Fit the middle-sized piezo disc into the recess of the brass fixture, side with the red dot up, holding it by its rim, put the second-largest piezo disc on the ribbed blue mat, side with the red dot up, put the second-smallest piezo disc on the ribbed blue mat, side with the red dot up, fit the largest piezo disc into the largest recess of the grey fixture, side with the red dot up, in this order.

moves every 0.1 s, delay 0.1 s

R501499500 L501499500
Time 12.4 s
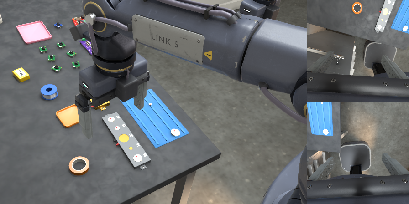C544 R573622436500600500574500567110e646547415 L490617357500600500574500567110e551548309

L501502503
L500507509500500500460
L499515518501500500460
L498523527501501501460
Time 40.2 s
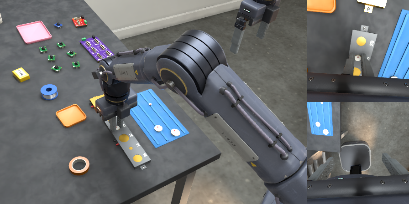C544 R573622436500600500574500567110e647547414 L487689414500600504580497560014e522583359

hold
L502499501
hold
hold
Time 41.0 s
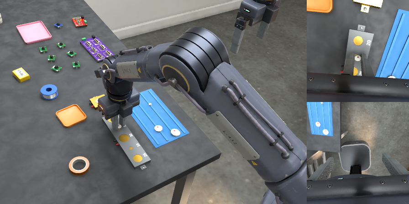C544 R573622436500600500574500567110e647547414 L488688415499600504580498560014e523582360

L524484511499501500500
L536490517499502501500
L544497520499503501500
L544502520500503501500
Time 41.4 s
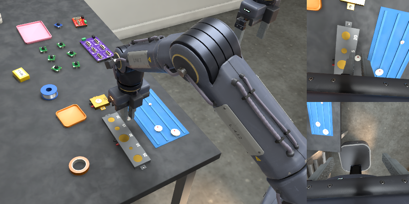C544 R573622436500600500574500567110e647547414 L497683420499600504581499559014e528578362

L536511516500502500500
L524519510500502500500
L511519505
L505514502
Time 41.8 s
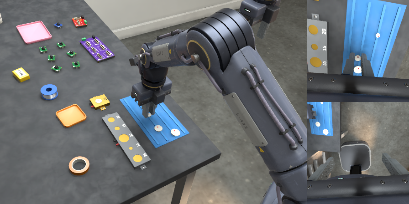C544 R573622436500600500574500567110e646547414 L512688427498600503583500556014e534579370

L501506500
hold
L500499499
hold
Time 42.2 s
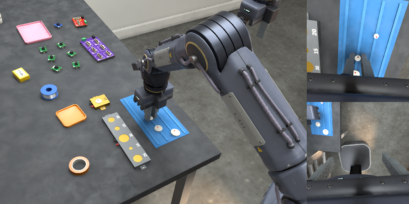C544 R573622436500600500574500567110e647547414 L512691428498600503583500556014e534580370

hold
hold
L501499499500500500510
L501499499500500500506
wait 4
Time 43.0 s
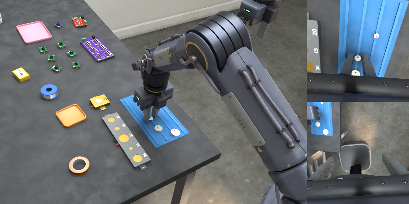C544 R573622436500600500574500567110e647547414 L512691427498600503583500556020e534580370

L500496500500499500500
L501491499500498500500
L501488499500495501517
L502488498500490501500e504493497
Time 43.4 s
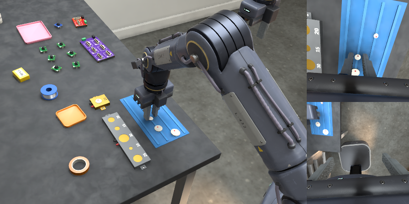C544 R573622436500600500574500567110e646547414 L512688427498600503581500559020e535578369

L503489497500485501500
L505490496500482501500
L507492495501481502500
L507493494501481502500
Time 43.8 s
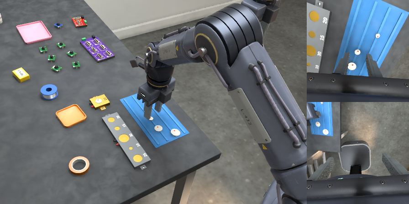C544 R573622436500600500574500567110e647547414 L514684426496600503567501574037e537575369

L509494492500481501500
L509495492500481501500
L509497493500481502500
L509498492500481502500
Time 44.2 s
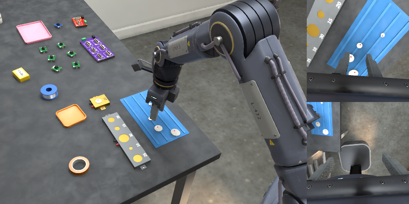C544 R573622436500600500574500567110e646547414 L518682423492600501540502592037e545570370

L509498492500481502500
L510499492501481501500
L510499492501482501500
L509499492500481501500
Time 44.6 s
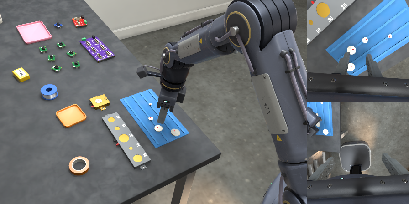C544 R573622436500600500574500567110e646547414 L521682420490600500514502599037e550567371

L510499492500481502500
L510500492500481502500
L510501492500481502500
L510501492500481501500
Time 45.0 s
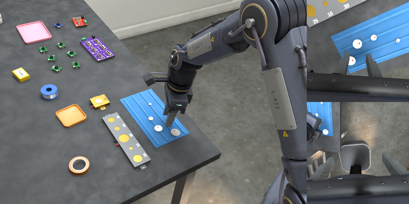C544 R573622436500600500574500567110e646547414 L525682418488599497489502599037e555566372

L510502491501481501500
L509502491501481501500
L508503492500482502500
L507504494500483502500
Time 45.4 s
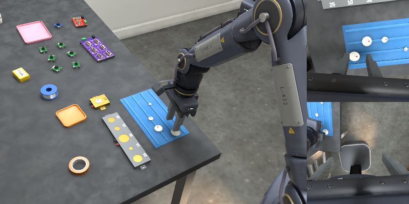C544 R573622436500600500574500567110e646547415 L529683415488599494463501593037e561565374

L506507496500486501500
L504510497500493500500
L502509498500498500500
L501505498500499500500
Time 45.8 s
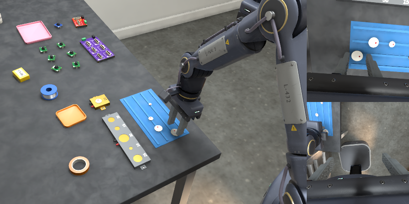C544 R573622436500600500574500567110e646547415 L531687413488599492448500586037e565567377

hold
hold
L500503500
L501507500
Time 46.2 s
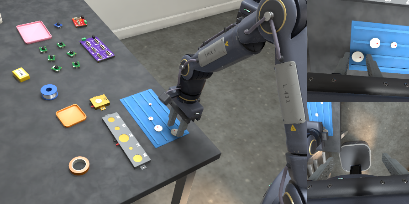C544 R573622436500600500574500567110e646547414 L531687413488599492448500585037e565567377

L501508499501501500500
L501505499
L500503499
hold
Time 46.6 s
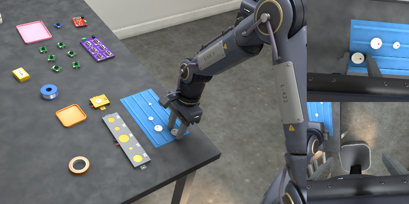C544 R573622436500600500574500567110e646547414 L531691413488599493448500586037e564569379

hold
L500499499500500499496
hold
hold
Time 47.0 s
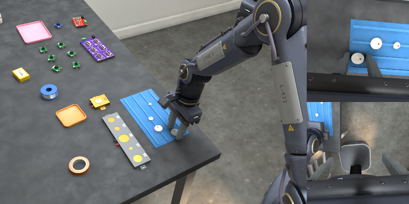C544 R573622436500600500574500567110e646547414 L531691413488599493448500586037e564569379

hold
hold
hold
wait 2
L501499499500500501496
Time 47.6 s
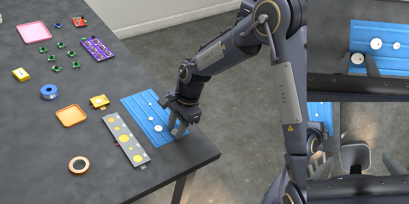C544 R573622436500600500574500567110e646547414 L531691413489599493448500586033e563569379

hold
L501500499500500500496
hold
L500499500500500500496
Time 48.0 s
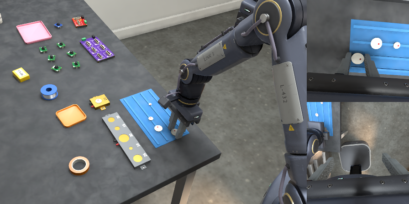C544 R573622436500600500574500567110e646547414 L531691413488599493448500586029e564569379

hold
hold
L500500499
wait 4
L500500498
hold
L500500498500500500505
hold
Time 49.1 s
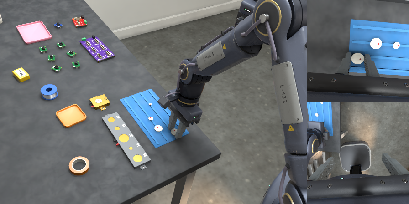C544 R573622436500600500574500567110e646547415 L531691413488599493448500586029e564569379

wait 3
L500500499
hold
hold
L500498499
L500495499
L498487499
L494481498501500499500
L481480495501500498500
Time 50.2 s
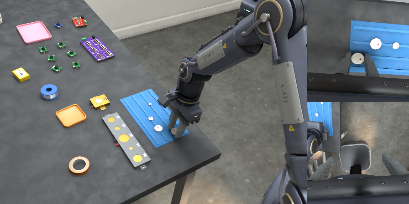C544 R573622436500600500574500567110e646547415 L530689413488599493448500586029e564568378

L467485491502500497500
L457492489502500496500
L454497489503500496500
L452499488503500496500
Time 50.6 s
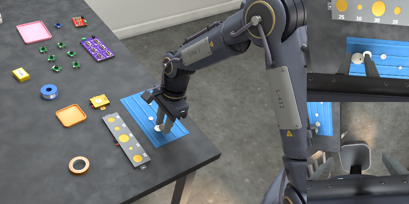C544 R573622436500600500574500567110e646547414 L516683409493600495448500586029e551566370

L452499488503500496500
L457501489503499496500
L464503491502500497500
L475507493501500498500
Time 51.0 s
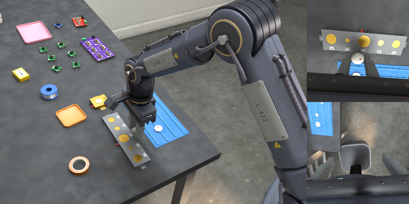C544 R573622436500600500574500567110e647547414 L499683405498600499448500585029e540569365

L488509497
L496506499
hold
hold
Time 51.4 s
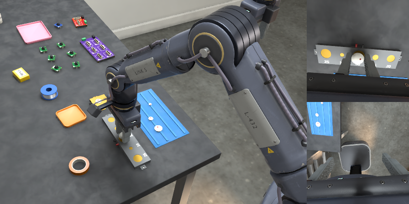C544 R573622436500600500574500567110e647547414 L492686403500600500448500585029e534574364

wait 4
L501499500
hold
hold
L501502500
L502506500
L502508500
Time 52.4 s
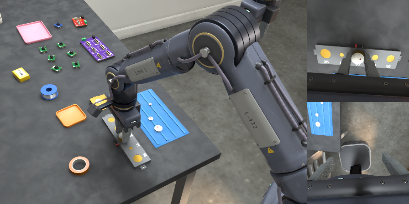C544 R573622436500600500574500567110e646547414 L492686403500600500448500585029e534574364

L501506500500500500510
L500503500500500501504
hold
hold
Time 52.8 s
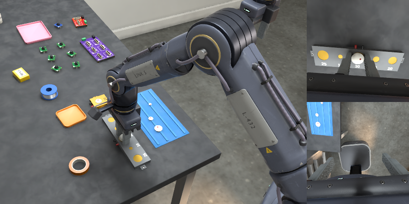C544 R573622436500600500574500567110e646547414 L492689404500600500448500585029e534575366

L501499499
L500499500
L499499502
L499499503
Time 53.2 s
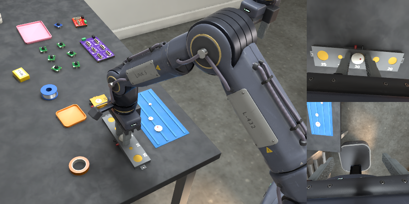C544 R573622436500600500574500567110e647547414 L492689404499600500448500585033e534575366

L500499502
L501499500
L501498498
hold
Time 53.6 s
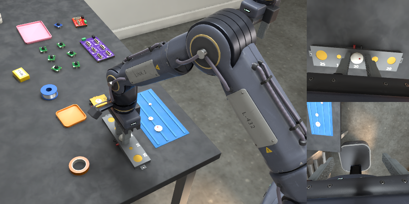C544 R573622436500600500574500567110e646547414 L492689404500600500448500585033e534576366

hold
hold
L501491499
L502482498500500500540
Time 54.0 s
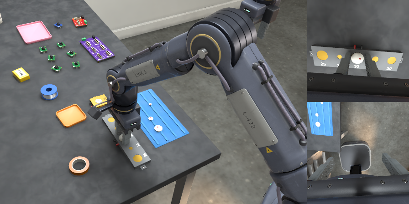C544 R573622436500600500574500567110e646547414 L492688404500600500448500585033e534575365

L506469495500500500540
L511459490500500500540e511473479
L517456484500500500540e515469473
L520461481500500500540
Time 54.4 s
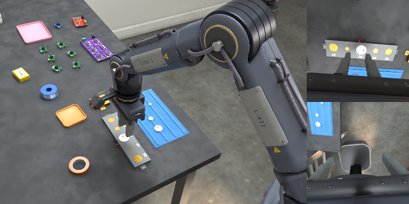C544 R573622436500600500574500567110e646546414 L496673400499600500448499585044e539564357

L517470483500500499540
L512480489500500499540
L506491494500500500537
hold
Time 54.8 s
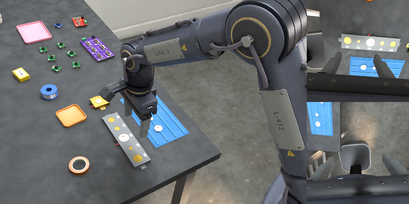C544 R573622436500600500574500567110e646547415 L501664396500600501448499586079e544558351

hold
hold
hold
hold
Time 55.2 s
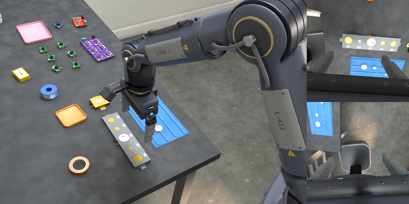C544 R573622436500600500574500567110e646547415 L501664395500600501448499585110e545557350

hold
hold
hold
hold
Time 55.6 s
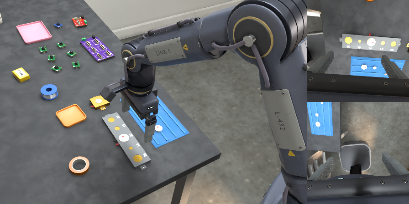C544 R573622436500600500574500567110e646547414 L501664395500600501448499585110e545557350

hold
hold
hold
hold
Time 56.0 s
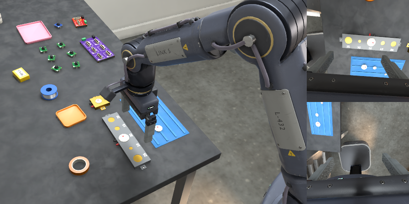C544 R573622436500600500574500567110e646547414 L501664395500600501448499585110e545557350

done
